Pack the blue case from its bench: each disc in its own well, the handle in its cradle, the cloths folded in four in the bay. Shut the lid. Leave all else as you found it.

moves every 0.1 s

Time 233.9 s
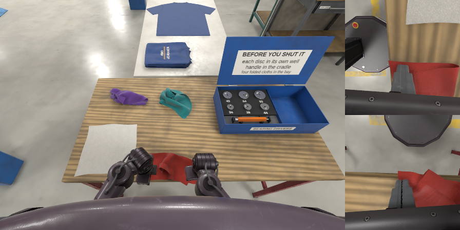C556 R528684290500600500401500487001e570617214 L474684292500600500508499600000e433617214 E500556

L491501489499491500500
L493501491500493501500
L496501494500496501500
hold
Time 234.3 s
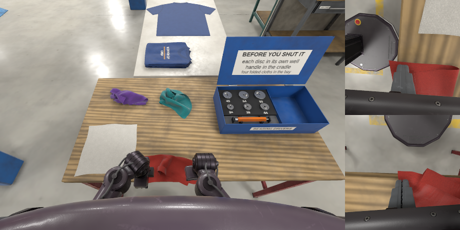C556 R528684290500600500401500487001e570617214 L472684290500600500499500600000e432616211 E500556

L499501499
hold
hold
R500494497500500500540 L499497498500500500540
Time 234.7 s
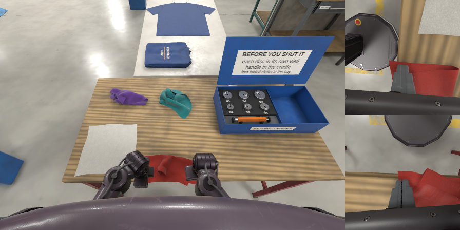C556 R528684290500600500401500487001e570617214 L472684290500600500499500600000e432616210 E500556

R500488495500499500540 L499493496500500500540
R501487495502497500540 L500489495500500500540
R501491495504495500540 L500488494501500500540
R500494495506491500540 L501491496504500501540
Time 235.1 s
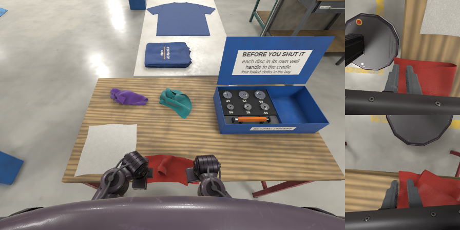C556 R529679288500600504402501481024e576616213 L472679288500600502499498600019e432615208 E500556

R500497496508488500500 L500496497506500501530
R499498497509487500500 L499499497509500500500
R500499497509487500500e509491487 L500499497511500499500
R500499496509487500500 L500499496511501500500e448483524
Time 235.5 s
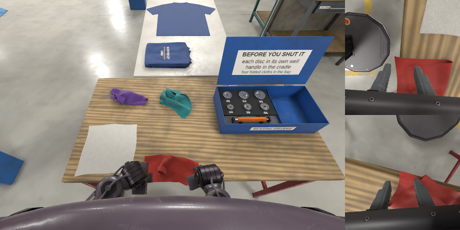C556 R529679287498598517408505462042e581612208 L472679287500599516500484599042e414610212 E500556

R500499496509487500500 L501499495511501500500e450480535
R500498496509487500500 L501499495511501500500e454479546
R500499496509487500500 L501499495510501500500e465480549
R500499496509487500500 L500500494509500500500e479485545
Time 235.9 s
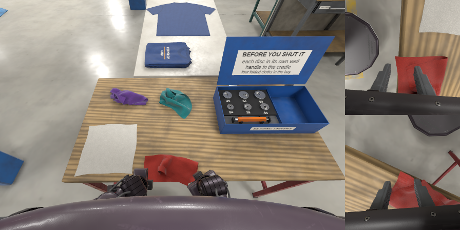C556 R529678285493595530417511445042e587608203 L472678285500595532501468595042e395602231 E500556

R500499496509488500500 L500500493510500500500e492493538
R500500496509488500500 L499500493511501500500e502501528
R500500496509487500500 L499500493511501500500e509506520
R500500495510487499500 L500500494511500501500
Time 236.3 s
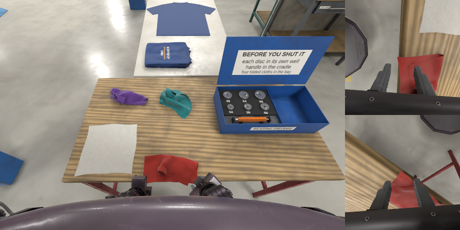C556 R528678284487590541429520432042e594602201 L472678283500588547502453588042e394601244 E500556

R500501495510488497500 L499500496511500501500
R500502496510490495500 L499500496511500501500
R500502497511492493500 L499500495512500501500e511511485
R501503496512493492500 L500501495512501500500e509509477
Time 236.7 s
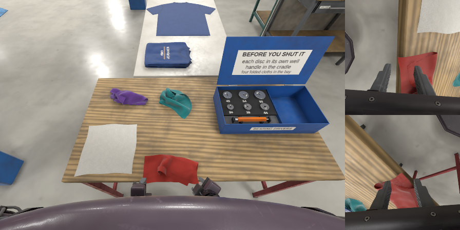C556 R528679282487584553442537427042e598600202 L471678281500579561503439579042e399605243 E500556

R501503495513493491500 L499501495511501500500e505505477
R501503495512493491500 L500502495511501499500e504503480
R501503496512493491500 L500503495511502499500e503502481
R501504497512493491500 L500504496511503499500e503502481
